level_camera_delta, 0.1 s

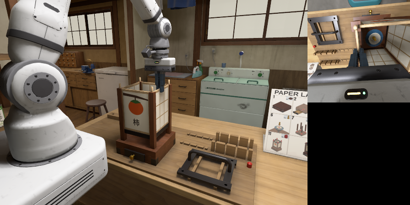R 23 173 728, 1 100 0, -88 0 48, 5. Base. Camera 482, 0 30 95, 100 2 0

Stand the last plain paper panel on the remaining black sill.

R500500500500500500513 B500500500
